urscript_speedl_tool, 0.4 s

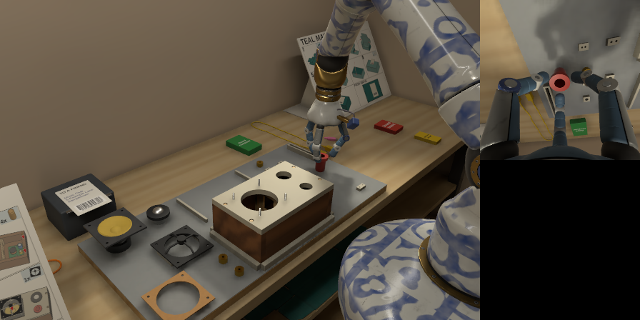R 210 511 951, 0 100 0, -100 0 -6, 41, tips 0 -28 146, 25 14 146, -24 14 147. Base. Camera 584, 0 49 87, 100 0 0

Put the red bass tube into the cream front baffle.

speedl(in_tool([0.000, 0.001, 0.012, 0.01, 0.00, -0.01]), a=5)
rq_move(187)
set_thumb([0.000, 0.004, 0.000])
set_index([-0.005, -0.003, 0.000])
set_middle([0.006, -0.001, 0.000])
set_base([0.000, 0.000, 0.000])
